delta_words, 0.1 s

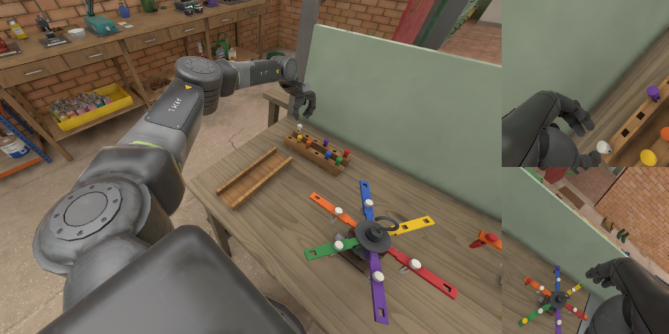R 494 78 11, 0 100 0, 71 0 71, 96, tips 15 -12 123, 21 106 124, 4 106 125, -13 107 122, -28 104 102. L 190 466 666, 1 100 -1, -88 0 -48, 26, tips 15 -26 125, 24 -67 125, 6 -68 125, -10 -40 66, -21 -39 59. Base. Head 45 48. Camera 588, -1 76 66, 100 2 0

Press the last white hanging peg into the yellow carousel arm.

R right 0 L down 16 away 4 ccw 1t500500500i500501500m500500500r500500500l500500500 B500500500 E499500
